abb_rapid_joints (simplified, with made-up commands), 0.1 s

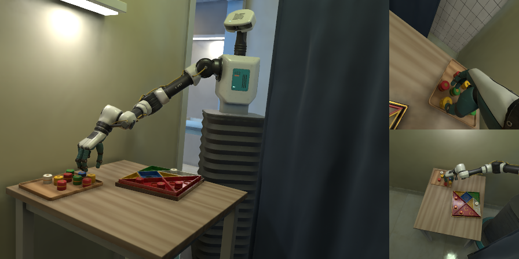R joints 0 52 76 34 -49 34, 411 -635 875, 0 1 -100, 81 -59 -1, 46, tips 15 16 125, 24 78 126, 6 77 125, -10 40 66, -21 39 59. Torso joints 426. Base. Camera 1531 -344 1206, -99 9 -14, 8 99 9
MoveAbsJ [0.2,52.3,75.9,33.6,-49.1,33.7], v10, fine, tool0;
g_MoveTo 46.1;
Set_thumb [14.9,16.2,124.7];
Set_index [23.8,77.5,125.5];
Set_middle [6.2,77.2,125.1];
Set_ring [-10.1,39.9,65.9];
Set_little [-21.4,39.2,59.4];
Set_torso [426.4];
Set_base [0.0,0.0,0.0];

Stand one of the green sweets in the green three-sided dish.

MoveAbsJ [11.6,49.6,60.6,39.8,-46.3,15.0], v800, fine, tool0;
g_MoveTo 45.9;
Set_thumb [14.9,15.9,124.8];
Set_index [23.8,78.3,125.5];
Set_middle [6.2,77.1,125.1];
Set_ring [-10.1,39.8,65.8];
Set_little [-21.0,38.9,59.1];
